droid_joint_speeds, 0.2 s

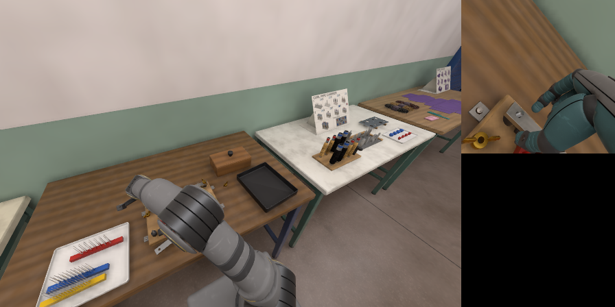R joints -47 32 -21 93 -15 25 42, 542 240 67, 0 0 -100, 100 4 0, 18, tips 13 18 104, 13 60 105, 6 37 58. Torso joints 507. Base. Head -26 38. Camera 17 121 651, 70 -35 -62, -45 -90 0

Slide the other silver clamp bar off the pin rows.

[0.01, 0.18, -0.01, 0.00, 0.00, -0.17, 0.07, 0.77, 0.000, 0.000, 0.000, 0.000, 0.000, 0.000, 0.000, 0.000, 0.012, 0.000, 0.000, 0.000, 0.00, 0.00, 0.00]
